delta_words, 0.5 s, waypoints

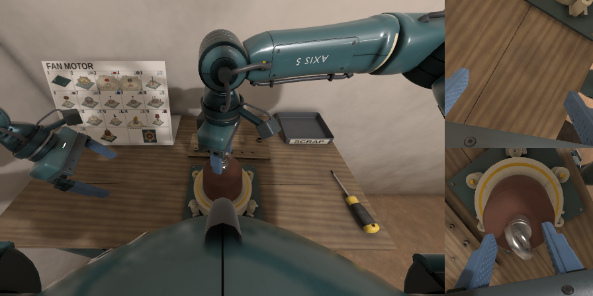R 0 297 230, 0 100 0, -36 0 -93, 52. L -290 350 227, 44 89 11, 28 -2 -96, 110. Base. Head 0 49. Camera 490, 0 75 66, 100 0 0

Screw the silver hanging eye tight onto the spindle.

R right 0 close 42 L right 0 B500500500
